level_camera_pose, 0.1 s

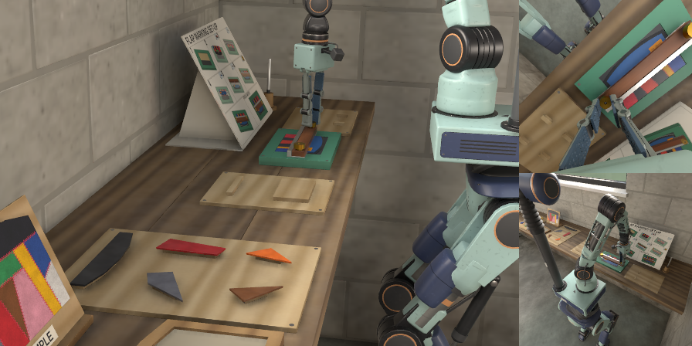R 139 463 1981, -1 100 0, -60 -1 -80, 23. Base. Camera 525, 1 30 96, 100 -2 0
R535616745499600500440499420023 B500500500

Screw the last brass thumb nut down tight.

R535616745500600500410499457000
